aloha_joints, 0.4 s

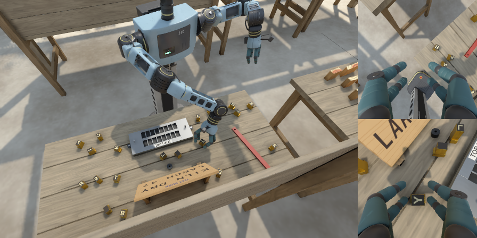R joints 89 -4 -124 53 -97 82 40, 575 -102 909, 20 -51 -84, -93 -36 0, 41, tips 19 -29 131, 19 28 131, -19 28 131, -19 -28 131. L joints 62 92 -41 133 -91 101 -15, 372 365 1134, 23 16 -96, 57 -82 0, 42, tips 19 29 131, 19 -29 131, -19 -29 131, -19 29 131. Torso joints 760. Base. Camera 882 -415 1791, -48 27 -84, 51 86 -1
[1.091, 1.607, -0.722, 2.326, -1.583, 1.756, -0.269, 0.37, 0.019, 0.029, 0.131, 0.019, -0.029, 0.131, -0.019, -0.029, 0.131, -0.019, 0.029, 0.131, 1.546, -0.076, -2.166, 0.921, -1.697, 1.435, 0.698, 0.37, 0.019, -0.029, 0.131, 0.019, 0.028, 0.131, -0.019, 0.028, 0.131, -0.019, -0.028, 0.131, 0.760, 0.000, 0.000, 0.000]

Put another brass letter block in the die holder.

[1.475, 1.147, -1.424, 2.110, -2.025, 1.882, 0.417, 0.37, 0.019, 0.029, 0.131, 0.019, -0.029, 0.131, -0.019, -0.029, 0.131, -0.019, 0.028, 0.131, 1.525, -0.083, -2.173, 0.897, -1.702, 1.422, 0.693, 0.13, 0.019, -0.015, 0.131, 0.019, 0.015, 0.131, -0.019, 0.015, 0.131, -0.019, -0.017, 0.131, 0.762, 0.000, 0.000, 0.000]
